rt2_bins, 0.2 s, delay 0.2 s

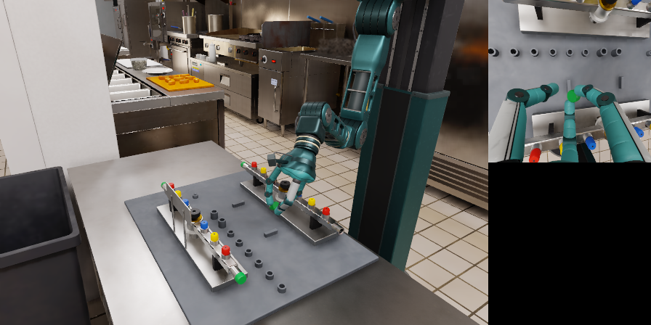R 499 142 119, 35 -19 -92, -48 -88 0, 27, tips 0 -29 152, 16 9 156, -16 9 156. Base. Camera 937 762 571, -44 -80 -41, -88 48 0

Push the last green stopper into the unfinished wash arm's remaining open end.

0 108 159 133 90 132 132 234 128 128 128 128 128 128 128 128 128 128 128 128
